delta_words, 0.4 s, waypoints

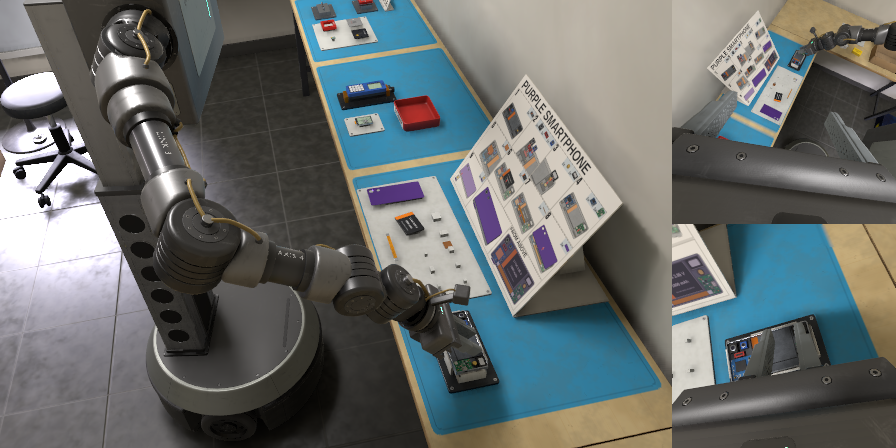R 169 892 625, 68 73 7, 10 -1 -99, 26. L -48 355 1233, 37 66 -65, -89 6 -44, 110. Base. Camera 958, -5 69 72, 100 7 0

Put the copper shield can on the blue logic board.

R right 1 down 1 away 89 cw 25 L right 1 away 1 B500500500
